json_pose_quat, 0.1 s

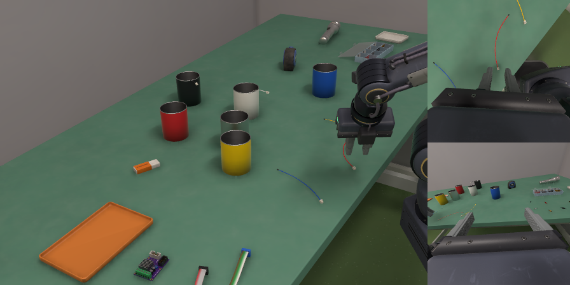R 380 -80 153, 53 83 -15, 84 -55 -7, 110. L 168 336 61, 41 -4 -91, -10 -99 0, 26. Camera -821 680 679, 86 -2 -50, -5 -100 -5
{"right": {"position": [0.380, -0.080, 0.153], "rotation": [0.333, -0.676, -0.342, -0.562], "gripper": 0.110}, "left": {"position": [0.168, 0.336, 0.061], "rotation": [0.011, 0.977, -0.050, 0.208], "gripper": 0.026}}

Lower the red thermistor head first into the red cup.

{"left": {"position": [0.171, 0.335, 0.047]}}
